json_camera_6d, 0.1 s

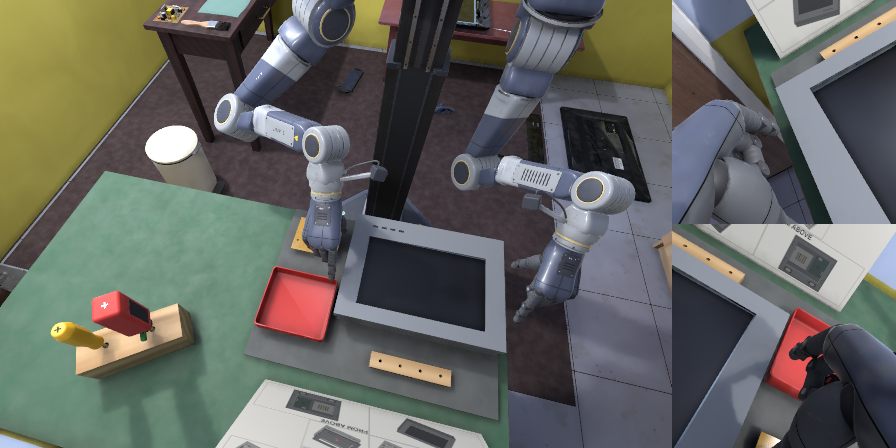R 4 61 727, 17 54 82, -24 83 -50, 72, tips 15 -12 123, 15 106 124, 6 44 74, -10 40 66, -22 39 59. L 371 137 683, -17 48 86, 23 -83 51, 72, tips 15 12 123, 15 -105 124, 6 -44 74, -10 -40 66, -21 -39 60. Base. Camera 1576, 1 -52 -86
{"right": {"position": [0.004, 0.061, 0.727], "rotation": [0.957, 0.109, -0.268, -0.235, 0.832, -0.503], "gripper": 0.072, "thumb": [0.015, -0.012, 0.123], "index": [0.015, 0.106, 0.124], "middle": [0.006, 0.044, 0.074], "ring": [-0.010, 0.040, 0.066], "little": [-0.022, 0.039, 0.059]}, "left": {"position": [0.371, 0.137, 0.683], "rotation": [-0.957, -0.287, -0.036, 0.230, -0.832, 0.505], "gripper": 0.072, "thumb": [0.015, 0.012, 0.123], "index": [0.015, -0.105, 0.124], "middle": [0.006, -0.044, 0.074], "ring": [-0.010, -0.040, 0.066], "little": [-0.021, -0.039, 0.060]}, "base": [0.000, 0.000, 0.000]}

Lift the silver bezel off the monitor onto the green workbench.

{"right": {"position": [0.005, 0.064, 0.730], "rotation": [0.957, 0.109, -0.268, -0.235, 0.832, -0.503], "gripper": 0.072, "thumb": [0.014, -0.012, 0.123], "index": [0.015, 0.106, 0.124], "middle": [0.006, 0.044, 0.074], "ring": [-0.010, 0.040, 0.066], "little": [-0.022, 0.039, 0.059]}, "left": {"position": [0.370, 0.138, 0.686], "rotation": [-0.958, -0.284, -0.032, 0.230, -0.834, 0.502], "gripper": 0.071, "thumb": [0.016, 0.012, 0.123], "index": [0.016, -0.106, 0.124], "middle": [0.006, -0.044, 0.074], "ring": [-0.010, -0.040, 0.067], "little": [-0.021, -0.039, 0.060]}, "base": [0.000, 0.000, 0.000]}
